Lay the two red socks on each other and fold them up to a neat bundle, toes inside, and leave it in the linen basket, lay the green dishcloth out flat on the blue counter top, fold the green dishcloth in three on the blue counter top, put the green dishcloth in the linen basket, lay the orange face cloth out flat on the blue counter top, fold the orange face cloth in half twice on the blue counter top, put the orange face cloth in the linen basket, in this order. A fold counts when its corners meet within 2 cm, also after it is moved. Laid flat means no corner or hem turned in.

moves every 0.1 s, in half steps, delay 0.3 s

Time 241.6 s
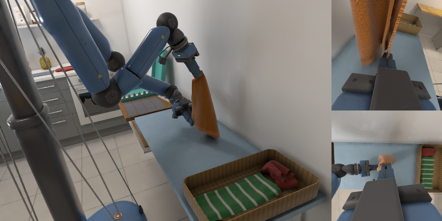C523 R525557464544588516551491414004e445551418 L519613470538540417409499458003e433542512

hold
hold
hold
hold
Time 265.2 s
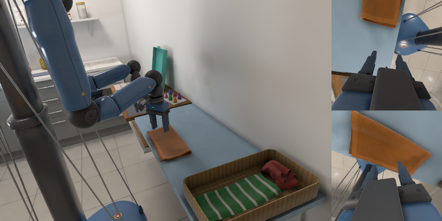C523 R480614471500600499571499430060e430561411 L455610524512594468406500466060e381561502

hold
R500498498 L500498498
R500498498502500500500
hold
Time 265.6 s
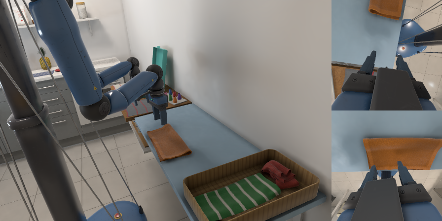C523 R480612481500600499548500412060e433560416 L454608533514590460406500466060e385561504

hold
hold
hold
R496514511498504498496
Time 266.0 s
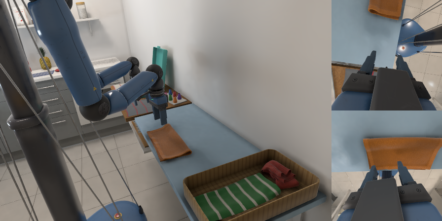C523 R480612480500600500548500412060e433560416 L454608533514591460406500466060e385561504

R492528524496510499488
R488540536493514497500
R487550545491516495487
R486554549491516495500
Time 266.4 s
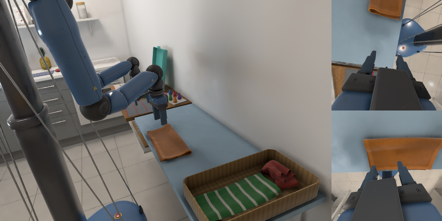C523 R480614482500600499546499411060e434560418 L454608533514591460406500466060e385561504

R485552545493516497500
R489546532496512499500
R495538517498506498500
R497526507
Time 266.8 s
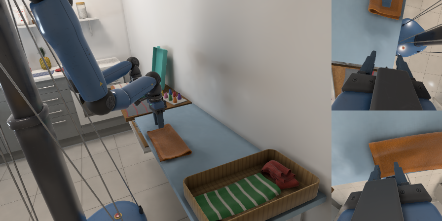C523 R477625492503600492535492407040e437557428 L454608533514591460406500466060e385561504

R498518500500500500484
hold
R499510496500500500472
R501510494
